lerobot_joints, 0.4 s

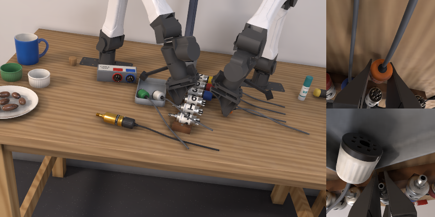R joints 47 10 121 23 75 -28, 292 -22 14, 11 48 -87, -98 22 0, 13. L joints 30 9 118 47 72 -67, 315 140 19, -7 -31 -95, 99 -14 -2, 31. Camera 1295 -109 637, -84 3 -55, -4 99 13
{"right_j1.pos": 46.5, "right_j2.pos": 9.7, "right_j3.pos": 121.2, "right_j4.pos": 23.0, "right_j5.pos": 75.4, "right_j6.pos": -27.6, "right_grip.pos": 17, "left_j1.pos": 29.6, "left_j2.pos": 8.6, "left_j3.pos": 118.1, "left_j4.pos": 47.5, "left_j5.pos": 72.2, "left_j6.pos": -67.5, "left_grip.pos": 41}

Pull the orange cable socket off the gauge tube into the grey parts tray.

{"right_j1.pos": 46.5, "right_j2.pos": 9.7, "right_j3.pos": 121.2, "right_j4.pos": 23.0, "right_j5.pos": 75.4, "right_j6.pos": -27.6, "right_grip.pos": 10, "left_j1.pos": 29.4, "left_j2.pos": 8.6, "left_j3.pos": 118.1, "left_j4.pos": 50.0, "left_j5.pos": 75.7, "left_j6.pos": -67.8, "left_grip.pos": 35}
